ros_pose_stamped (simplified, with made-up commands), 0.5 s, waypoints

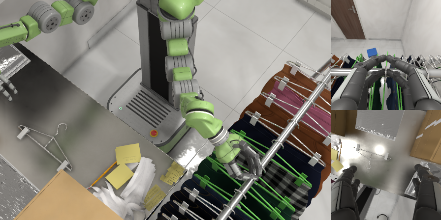R 671 -212 354, 9 12 -99, 30 -95 -9, 126, tips 18 -74 147, 18 74 147, -18 74 147, -18 -74 147. L 422 762 588, 0 85 -53, 100 0 0, 0, tips 18 7 146, 18 -6 146, -18 -6 145, -18 7 144. Camera 944 830 1905, -36 -28 -89, -63 78 1
right_pose: {position: {x: 0.6712, y: -0.2122, z: 0.3539}, orientation: {x: -0.986, y: -0.149, z: -0.055, w: 0.054}}
right_gripper: {position: 0.1261}
right_thumb: {thumb_x: 0.0184, thumb_y: -0.0738, thumb_z: 0.1467}
right_index: {index_x: 0.0184, index_y: 0.0736, index_z: 0.1467}
right_middle: {middle_x: -0.0184, middle_y: 0.0736, middle_z: 0.1467}
right_ring: {ring_x: -0.0184, ring_y: -0.0736, ring_z: 0.1467}
left_pose: {position: {x: 0.4220, y: 0.7619, z: 0.5881}, orientation: {x: -0.621, y: -0.617, z: -0.341, w: 0.342}}
left_gripper: {position: 0.0000}
left_thumb: {thumb_x: 0.0184, thumb_y: 0.0068, thumb_z: 0.1463}
left_index: {index_x: 0.0184, index_y: -0.0062, index_z: 0.1465}
left_middle: {middle_x: -0.0184, middle_y: -0.0064, middle_z: 0.1451}
left_ring: {ring_x: -0.0184, ring_y: 0.0067, ring_z: 0.1444}

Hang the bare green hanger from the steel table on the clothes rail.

right_pose: {position: {x: 0.6714, y: -0.2134, z: 0.3536}, orientation: {x: -0.986, y: -0.149, z: -0.056, w: 0.055}}
left_pose: {position: {x: 0.4222, y: 0.7655, z: 0.5812}, orientation: {x: -0.621, y: -0.616, z: -0.342, w: 0.343}}
left_thumb: {thumb_x: 0.0184, thumb_y: 0.0039, thumb_z: 0.1448}
left_index: {index_x: 0.0184, index_y: -0.0027, index_z: 0.1450}
left_middle: {middle_x: -0.0184, middle_y: -0.0067, middle_z: 0.1449}
left_ring: {ring_x: -0.0184, ring_y: 0.0063, ring_z: 0.1442}
